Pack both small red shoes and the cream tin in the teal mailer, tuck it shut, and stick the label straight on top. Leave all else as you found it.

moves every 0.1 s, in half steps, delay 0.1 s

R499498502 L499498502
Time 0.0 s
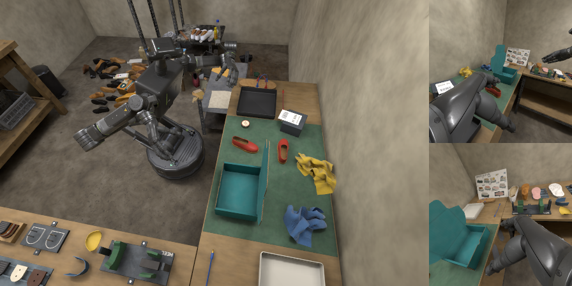C555 R447677377575564485477505403096t515488623i521606624m504606625r487607622l472604602e348680393 L502687487450565442447530579096t515512623i521394624m504394625r487393622l472396602e510722588

R496492503 L498492504
R496480505e495482502 L496480505e495488496
R493464505499500497500e490462506 L494464504499500497500e488474497
R493450505e485442508 L493452505e481460497
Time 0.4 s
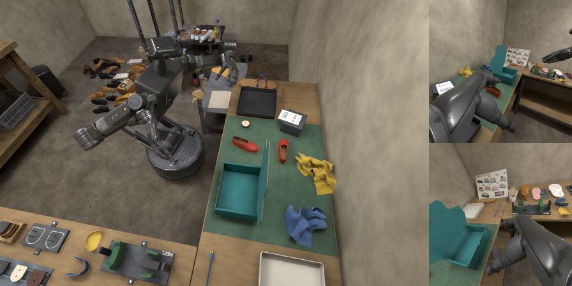C555 R447674377575564485477505403096t515488623i521606624m504606625r487607622l472604602e347677394 L501683487450565442447531579096t515512623i521394624m504394625r487393622l472396602e509719587

R494446504e485430513 L496448505e481454498
R496442503e487424514 L498444504e483450494
R501446503e487426514 L500446500e483450494
R501452503e489430510 L500452500e483454499
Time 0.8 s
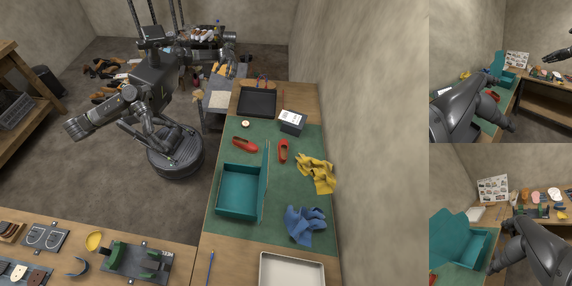C555 R446662378576564485477505403096t515488623i521606624m504606625r487607622l472604602e344662396 L500671488451565442448531579096t515512623i521394624m504394625r487393622l472396602e506708586

R499456502e491436509 L499456502e482456500
R499454502498500499500e491438509 L499456502e482456500
R499454502e492438507 L499456502e483456499
R499452502e494436508 L501454503e483456499
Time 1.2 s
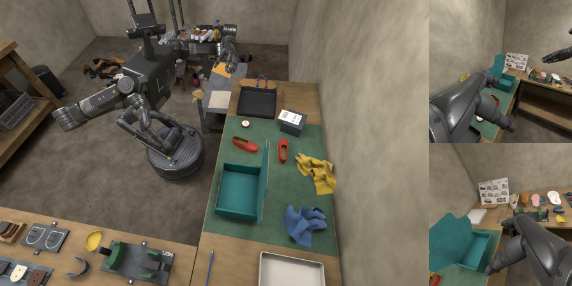C555 R446653377576563485477505403096t515488623i521606624m504606625r487607622l472604602e342648398 L500663488451565442448531579096t515512623i521394624m504394625r487393622l472396602e502699586

R501450503500500500500e494434508 L501452503e485454499
R501456503e496438509 L501456503e485456500
R502460501e497442507 L502460501e486460498
R502456501e497440507 L502456501e486458496
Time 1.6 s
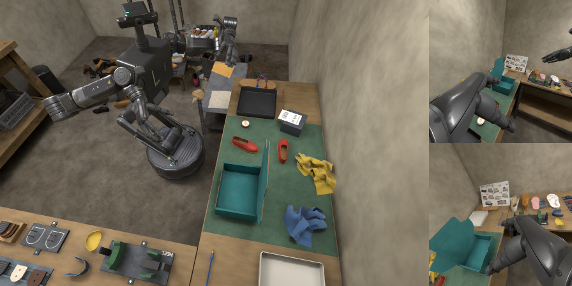C555 R446644377576564485477505403096t515488623i521606624m504606625r487607622l472604602e341635400 L501653488451565442448531579096t515512623i521394624m504394625r487393622l472396602e499689585

R502456501e499442506 L502456501e486458496
R502460501501500503500e498446504 L502464501499500502500e486462496
R502472501e500454500 L504474502e486470498
R504486502 L504488502e490486498
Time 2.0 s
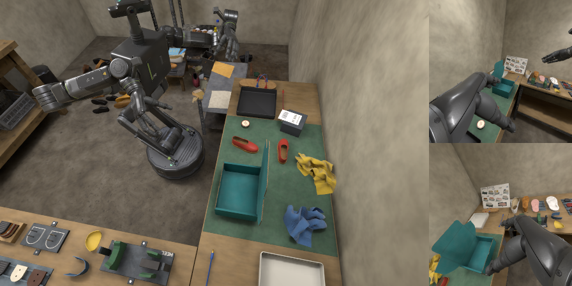C555 R447637377575565485477505403096t515488623i521606624m504606625r487607622l472604602e341624401 L501646487450564442447531579096t515512623i521394624m504394625r487393622l472396602e496682585

Le497498497
hold
hold
hold
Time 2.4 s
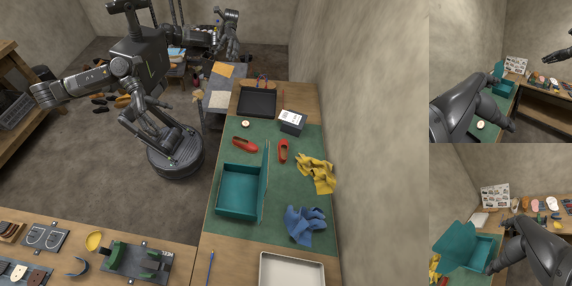C555 R447637377575565485477505403096t515488623i521606624m504606625r487607622l472604602e341623401 L502646487450564442447531579096t515512623i521394624m504394625r487393622l472396602e496682584

hold
B501499501
B507495505
B517488511
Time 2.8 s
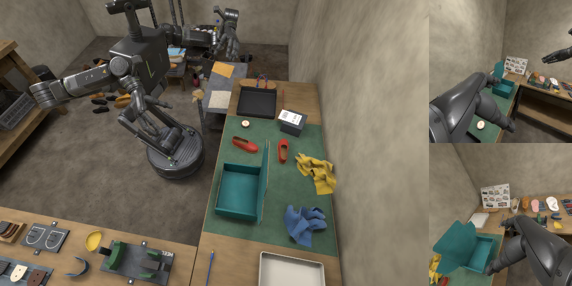C555 R448636377575564486477505403096t515488623i521606624m504606625r487607622l472604602e342623399 L502646488450564442447531579096t515512623i521394624m504394625r487393622l472396602e496682584

R504502495 B529480519
L510504489502500501500 B539473526
L509504487 B546469531
B551466534
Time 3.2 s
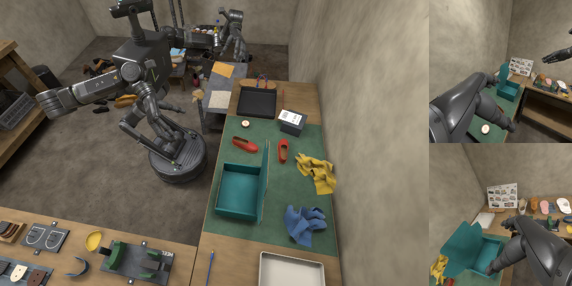C555 R468637366576565491484505401096t515488623i521606624m504606625r487607622l472604602e361623381 L514646480455565439442530575096t515512623i521394624m504394625r487393622l472396602e501682575

B553465536
B552466535
B547468532
B540473527
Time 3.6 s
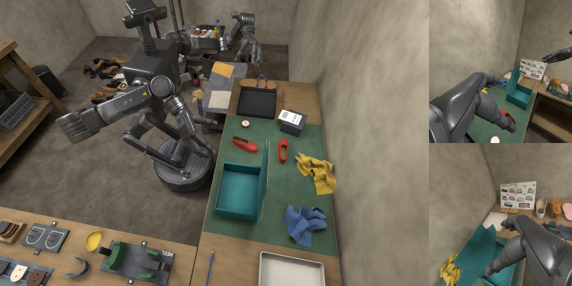C555 R498637352576565499494505400096t515488623i521606624m504606625r487607622l472604602e389623357 L532646470461565434434530569096t515512623i521394624m504394625r487393622l472396602e509681565

B531479521
B520487513
B508494506
hold
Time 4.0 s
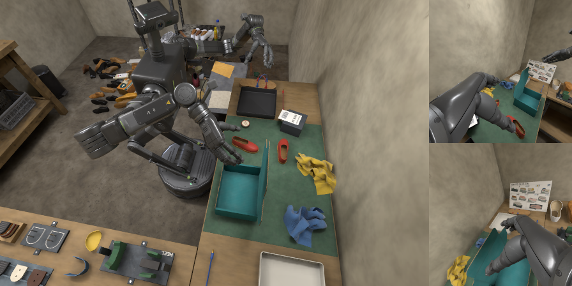C555 R512637347576565502498505400096t515488623i521606624m504606625r487607622l472604602e402623348 L541646467464565433431530566096t515512623i521394624m504394625r487393622l472396602e513682561

hold
hold
hold
hold
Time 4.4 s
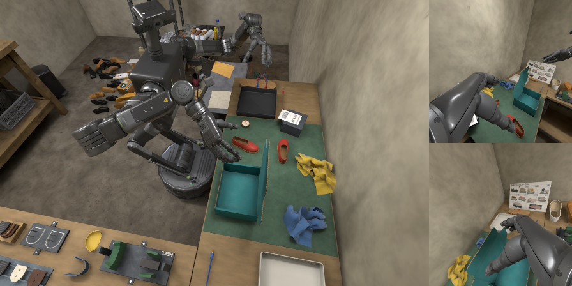C555 R510636348576564502498505400096t515488623i521606624m504606625r487607622l472604602e402623348 L539646468464565433431531566096t515512623i521394624m504394625r487393622l472396602e513681561

hold
hold
hold
E502502
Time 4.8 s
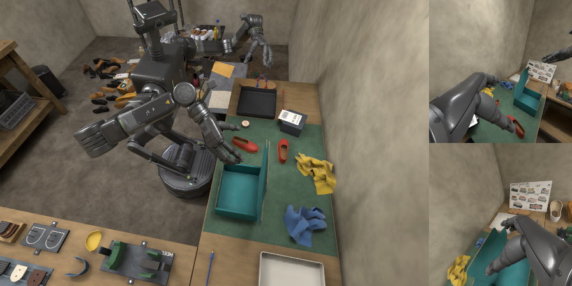C555 R511637348576565502498505400096t515488623i521606624m504606625r487607622l472604602e402623348 L539646467464565433431530566096t515512623i521394624m504394625r487393622l472396602e513681561

E515519
E537549
E562581
E577602
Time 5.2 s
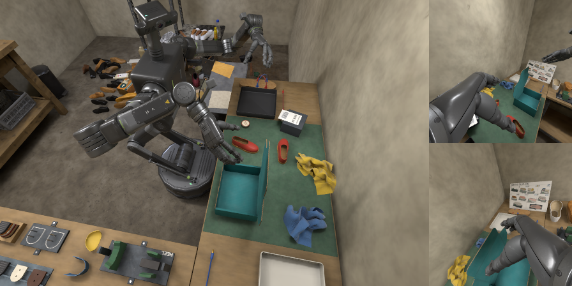C555 R510637348576565502498505400096t515488623i521606624m504606625r487607622l472604602e402623348 L539646467464565433431530566096t515512623i521394624m504394625r487393622l472396602e513681561

E577602
R500498503 E561580
hold
hold
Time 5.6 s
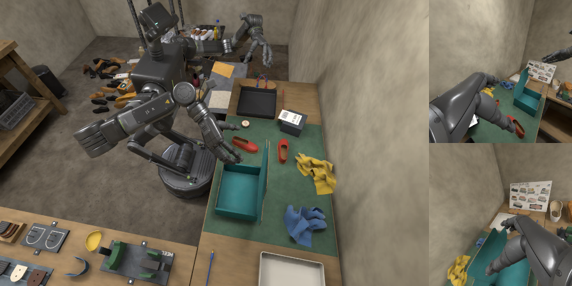C555 R511637348576565502498505400096t515488623i521606624m504606625r487607622l472604602e402623348 L539646467464565433431530566096t515512623i521394624m504394625r487393622l472396602e513681561

hold
hold
hold
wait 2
R505502513496492489500t500505501i500495501m500495500r500495500l500497502 L505512509499492503500t500495501i500505501m500505500r500505500l500503502
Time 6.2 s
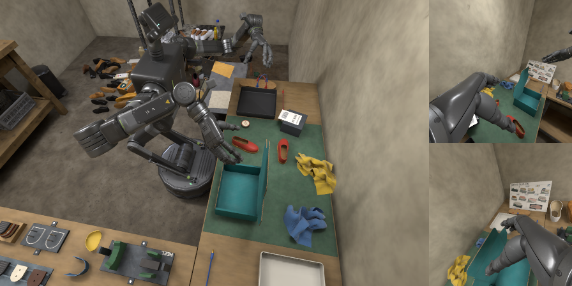C555 R511637348576565502498505400096t515488623i521606624m504606625r487607622l472604602e402623348 L539646467464565433431530566096t515512623i521394624m504394625r487393622l472396602e513681561

R509506525493484479500t500510501i500490501m500489500r500489500l500492504 L510524515499482507500t500490501i500510501m500511500r500511500l500508504
R509508529491480475500t500511501i500488501m500488500r500488500l500491504 L511528517500480509500t500489501i500512501m500512500r500512500l500509504
R509504525492482477500t500506500i500495500m500495500r500495500l501493503 L510524515501482506500t500487500i500512500m500512500r500512500l501508504
R510504522493484479500t500505500i500496500m500495500r500495500 L509522513501482506500t500488500i500511500m500512500r500512500l501506503
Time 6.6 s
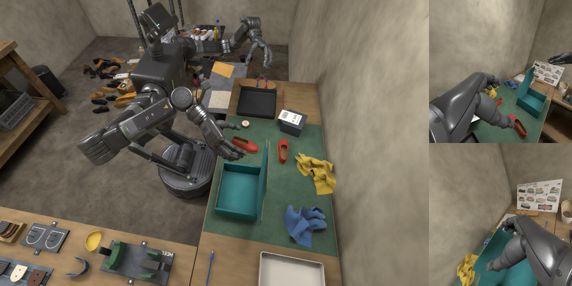C555 R513638352584554508509500400081t515499624i521594626m504595625r488595622l472596606e401636343 L542650470469563429423527558080t515501624i521406626m504405625r488405622l472404606e510684566

R511504524494484481500t500509501i500496500m500497500r500497500l500498501e510576481 L509522513501484506500t500488500i500511500m500512500r500512500l500510502
R512506526494484481500t500502500i500499500m500498500r500499500e530614476 L510522515499484507500t500487500i500511500m500512500r500512500l500511502
R514506529492482477500t500507500i500497500m500498500r500499500e567668481 L513526516499482507500t500499500i500503500m500504500r500505500l500508500
R522514536489474467500t500497500i500501500m500499500e574702503 L519536522500472509500t500491499i500504499m500502499r500505500l500506500
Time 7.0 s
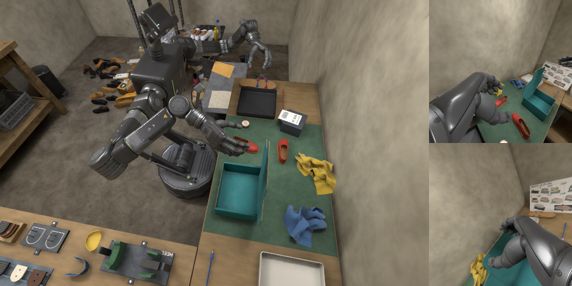C555 R515638357589542516520493402072t515504625i521591626m504592625r488593622l472593608e408660339 L544655472474562426416523548050t515486625i521421626m504420625r488420622l473416609e507686570

R532514551483466457500t500497500e558692527 L522550524502464512500t500499500i500503500m500503500l500501500
R542526552474470457500i500501500e531652540 L526558531501456515500t500497500i500505500m500505500r500504500l500504500
R558532560463474461500 L529566536501452518500t500498500
R574540569452480474500 L530570538501450518500t501486498i500506499m500502499
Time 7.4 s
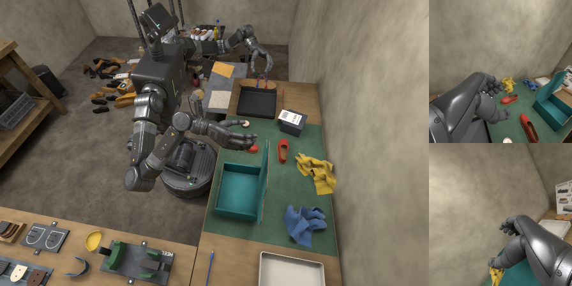C555 R523642367593520530535471411074t515503625i521591626m504591625r488592622l472593608e417691345 L550666477490561421404514524044t515483624i521425625m504424625r488424622l473421609e500690577

R584544570447490490500 L529568536501450518500t500499500i500501500m500501500
R587542567444498506500 L525556529500458516500t500495500i500504500m500503500
R588540566440502519500 L520542521501468513500t499505501i500498501m500500501
R586540565439506526500 L511524512500480509500i500498500
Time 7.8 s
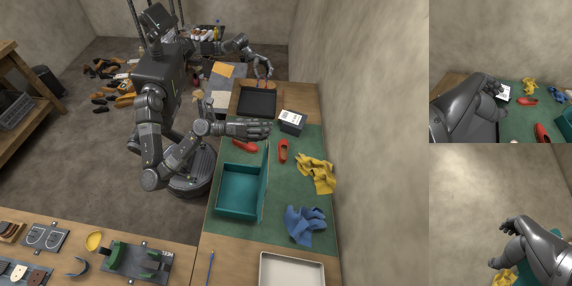C555 R540650381592528528539439431074t515502625i521591626m504591625r488592622l472593608e433696348 L556679484508561421400502492034t515477624i521428625m504427625r488425622l473423609e496694578

R586546565439508534500 L505510504
R582554562441506537500
R577560558445506541500 L498498501
R573568554450506546500
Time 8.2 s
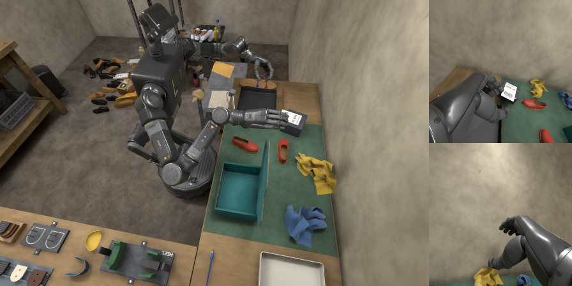C555 R557662393583556505553426459074t515502625i521591626m504591625r488592622l472593608e456692355 L558682484511561422401500486039t515480624i521426625m504426626r488425622l473423609e496695578

R568574549454506548500
R564580547455506552500
R561586549456506554500e589468570
R556590549459508559500e588466582
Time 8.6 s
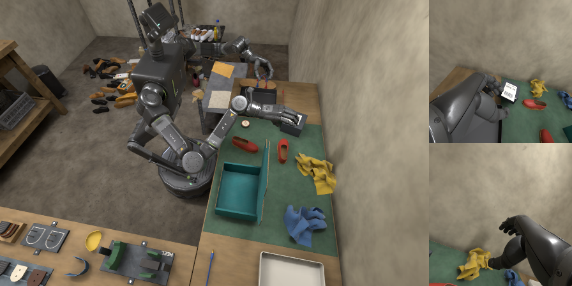C555 R571679403558579479576439479074t515502625i521591626m504591625r488592622l472593608e475687368 L557682485511561422401500486039t515480624i521426625m504426626r488425622l473423609e496695578

R547592545464512563500e584470595
R537594543468514566500e579472607
R531592540471514564500e569466613
R523582533476514556500e555466613
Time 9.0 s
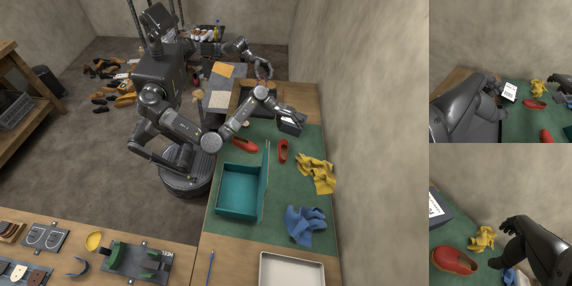C555 R579699411516587454595474484074t515502625i521591626m504591625r488592622l472593608e492680389 L557682485511561422401500486039t515480624i521426625m504426626r488425622l473423609e496695578

R515564524483512544500
R508544514490508531500
R502520504
hold
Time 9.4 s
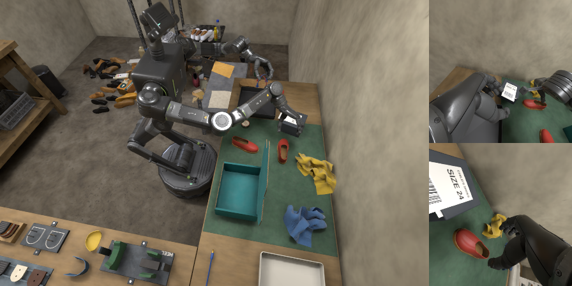C555 R582711415487582444598500478074t515502625i521591626m504591625r488592622l472593608e497676405 L557682485511561422401500486039t515480624i521426625m504426626r488425622l473423609e496695578

R498498496
hold
R497500499500500500500
R497498499
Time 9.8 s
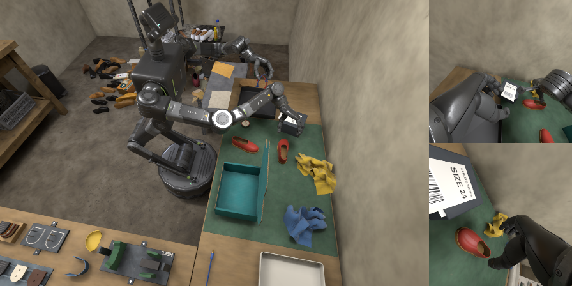C555 R582711415488582444598500478074t515502625i521591626m504591625r488592622l472593608e497676405 L557681485511561422401500486039t515480624i521426625m504426626r488425622l473423609e496695578

hold
hold
hold
R495496496 L495496496
hold
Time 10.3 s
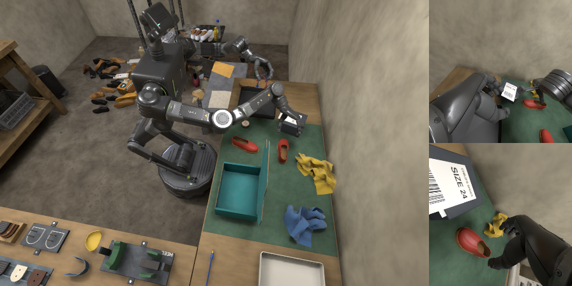C555 R582711415487582444598500478074t515502625i521591626m504591625r488592622l472593608e497676405 L557681485511561422401500486039t515480624i521426625m504426626r488425622l473423609e496695578

R496496497
hold
hold
R496512493
R495528487
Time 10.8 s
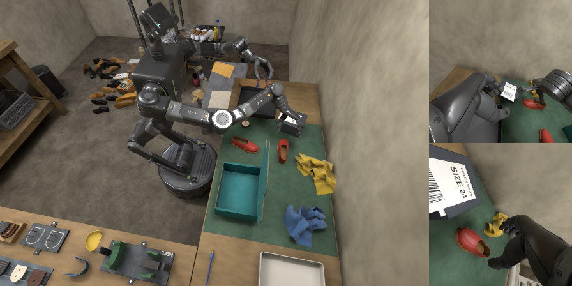C555 R581712415487582444598500478074t515502625i521591626m504591625r488592622l472593608e497677404 L557681485511561422401500486039t515480624i521426625m504426626r488425622l473423609e496695578

R494550476500498500500
R494562472
R493572470500498500500
R492570473t500501500i500498500m500497500r500497500l500493502
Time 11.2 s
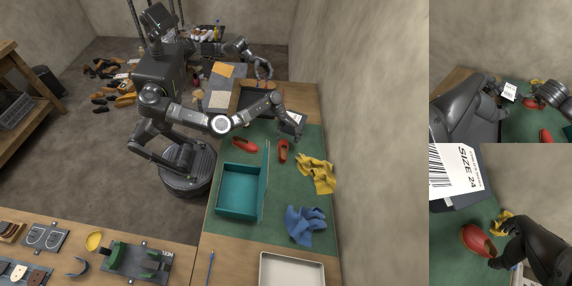C555 R581724410488582444598500479074t515502625i521591626m504591625r488592622l472593608e494683401 L557681484511561422401500486039t515480624i521426625m504426626r488425622l473423609e496695578

R493562479500498500500t500507500i500496500m500495500r500495500l500492502
R494548485t500509500i500496500m500495500r500495500
R496536489t500503500i500496500m500495500r500495500
R496526493t500503500i500496500m500495500r500496500
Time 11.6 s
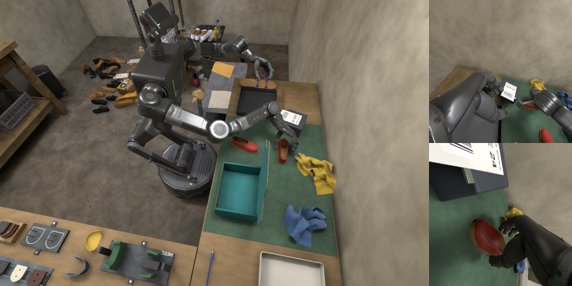C555 R580735406488582443598500480062t515509625i521587626m504586625r488586622l472585610e492688400 L557681484511561422401500486039t515480624i521426625m504426626r488425622l473423609e496695578

R497514495i500496500m500497500r500497500e499500498
Ri500499500m500499500
Rt500508500i500496500m500498500
Rt500503500i500496500m500497500r500497500l500497500
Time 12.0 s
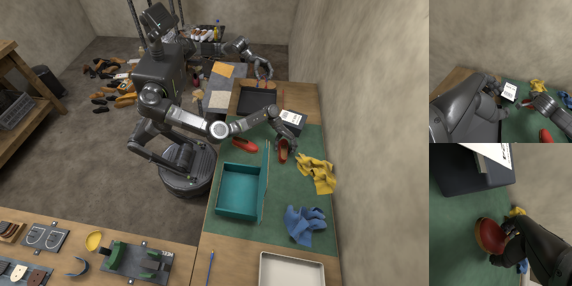C555 R580737406488582443598500480056t515512625i521583626m504582625r488583622l472585610e492689400 L557681484511561422401500486039t515480624i521426625m504426626r488425622l473423609e496695578

Rt500499500i500495500m500495500r500495500l500496500
Ri500495500m500495500r500495500
Ri500495500m500495500r500495500l500497500
R497498499i500499500m500495500r500495500l500497500
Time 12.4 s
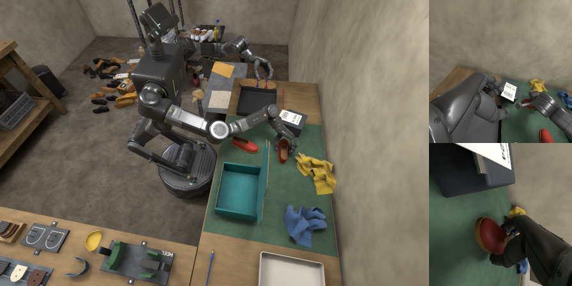C555 R580737406488582444598500480050t515511625i521578626m504576625r488577622l472581610e492689400 L557681484511561422401500486039t515480624i521426625m504426626r488425622l473423609e496695578

Ri500501500m500495500r500495500l500497500
Rm500495500r500495500l500497500
Ri500499500m500499500r500496500l501496500
Rt500508499i500495499m500499499r500497500l501494500
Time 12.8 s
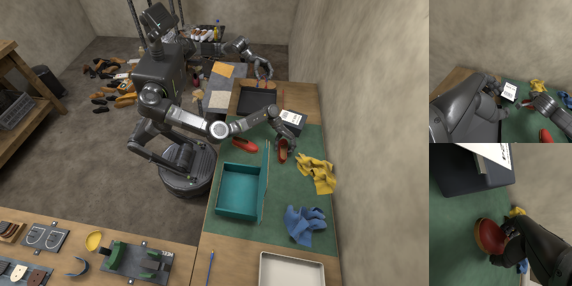C555 R580737406488582444598500480050t515510625i521578626m504572626r488571622l472576610e492689400 L557681484511561422401500486039t515480624i521426625m504426626r488425622l473423609e496695578

Rt501515498i500492499m500498499
Rt501518498i500491499m500496499
R499500498m500495499
Rt501517497i500488498m500492498r500497500l500497500
